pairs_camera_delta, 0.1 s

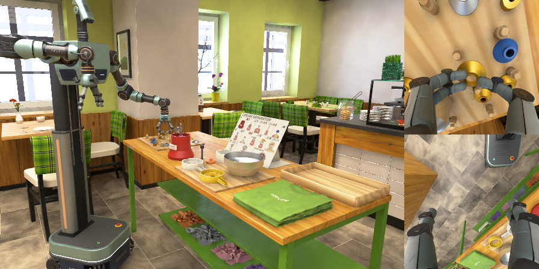R -521 -135 1445, -1 98 21, 29 -20 94, 126, tips 0 -75 146, 12 74 147, -12 74 147. L -281 -9 2354, 0 98 21, -100 0 -1, 17, tips 0 18 130, 12 -15 130, -12 -16 131. Base. Camera 562, 0 -98 -21

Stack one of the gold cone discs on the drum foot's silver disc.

R: position x=+0 y=+0 z=+0 | L: position x=+16 y=-18 z=-48 rotation rx=-0.1 ry=-0.1 rz=+0.1 grip=-15 thumb thumb_x=+0 thumb_y=-7 thumb_z=-3 index index_x=+0 index_y=+5 index_z=-2 middle middle_x=+0 middle_y=+6 middle_z=-3 | base forward=+0 left=+0 turn_left=+0.0
